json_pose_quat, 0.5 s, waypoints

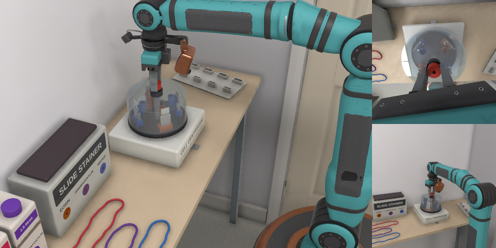R 629 -128 203, 0 1 -100, -3 -100 -1, 30. Camera 343 1014 943, 14 -79 -60, -99 -17 0
{"arm": {"position": [0.629, -0.128, 0.203], "rotation": [0.003, -1.000, 0.013, 0.000], "gripper": 0.030}}

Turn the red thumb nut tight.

{"arm": {"position": [0.629, -0.128, 0.205], "rotation": [-0.001, -1.000, 0.013, -0.001], "gripper": 0.045}}
